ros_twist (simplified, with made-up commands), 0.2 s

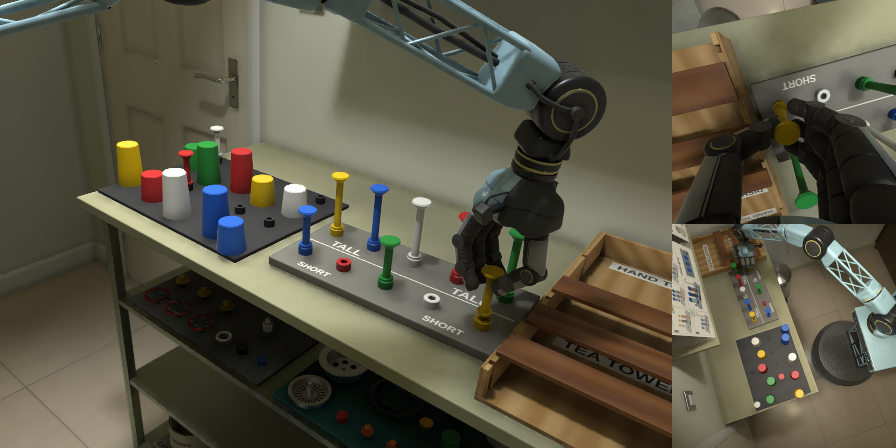R 686 -621 112, 1 14 -99, 15 98 14, 10, tips 0 -16 175, 30 12 176, 0 17 178, -30 11 176. Camera -3 -940 540, 65 61 -44, 70 -71 6

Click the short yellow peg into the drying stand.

twist: {linear: {x: -0.001, y: -0.003, z: -0.004}, angular: {x: 0.02, y: 0.00, z: 0.00}}
gripper: {position: 0.000}
thumb: {thumb_x: 0.000, thumb_y: 0.000, thumb_z: 0.000}
index: {index_x: 0.000, index_y: 0.000, index_z: 0.000}
middle: {middle_x: 0.000, middle_y: 0.000, middle_z: 0.000}
ring: {ring_x: 0.000, ring_y: 0.000, ring_z: 0.000}
